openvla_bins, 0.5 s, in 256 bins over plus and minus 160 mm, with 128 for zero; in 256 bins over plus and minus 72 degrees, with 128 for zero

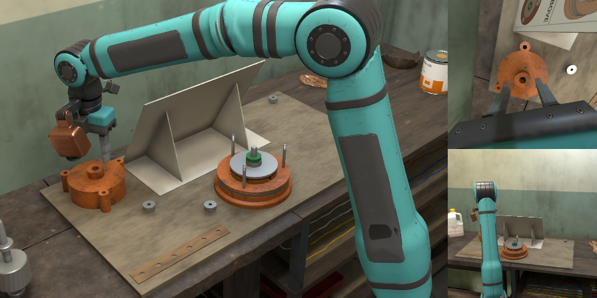R -296 12 1317, 0 84 54, 94 18 -27, 52. Camera 841, 0 -84 -54

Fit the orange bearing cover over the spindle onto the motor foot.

128 154 143 128 128 128 121
